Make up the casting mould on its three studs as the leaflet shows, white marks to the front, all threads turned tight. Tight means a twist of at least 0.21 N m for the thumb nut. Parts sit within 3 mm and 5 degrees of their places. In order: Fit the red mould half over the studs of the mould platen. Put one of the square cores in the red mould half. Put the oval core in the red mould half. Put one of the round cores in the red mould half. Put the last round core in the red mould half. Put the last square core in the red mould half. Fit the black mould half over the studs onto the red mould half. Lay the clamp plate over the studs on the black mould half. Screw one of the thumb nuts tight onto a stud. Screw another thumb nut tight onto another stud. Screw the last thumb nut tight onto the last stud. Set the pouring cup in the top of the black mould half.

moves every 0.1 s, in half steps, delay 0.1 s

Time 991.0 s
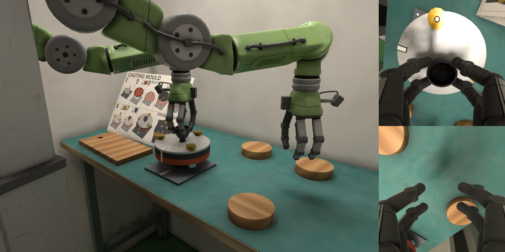C517 R564571406500600500503500400049t518467647i518533646m482533647r482468647e492505379 L490573455500600500542500591029t518523646i518478646m482477646r482523646e416512432

L498510501
hold
L497498499
hold
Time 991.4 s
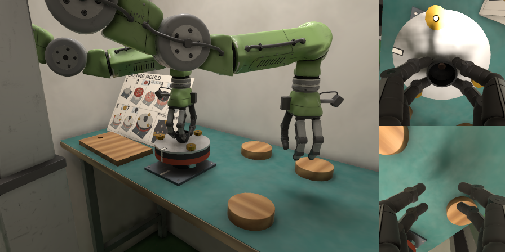C517 R564571406500600500503500400049t518467647i518533646m482533647r482468647e492506379 L490576455500600500542500591029t518523646i518478646m482477646r482523646e416513432

hold
hold
hold
L496498501
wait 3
L497500499t500496499i500505499m500506499r500495499
Lt500500501i500501500m500501500r500499500
Lt500501500i500499500m500499500r500501500
